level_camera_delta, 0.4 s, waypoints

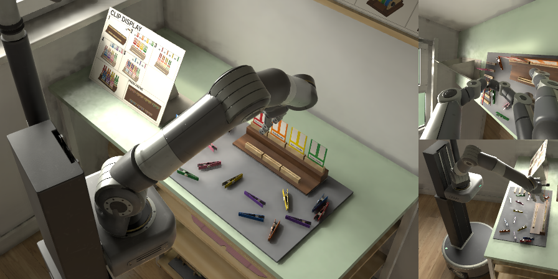R 144 1129 1346, -37 66 65, 55 72 -42, 2, tips 0 -15 175, 30 95 177, 0 11 176, -30 95 176. Base. Camera 1361, 0 69 72, 100 0 0

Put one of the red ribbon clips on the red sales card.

R515476524546470472498t500518492i500500500m500473486r500500500 B500500500
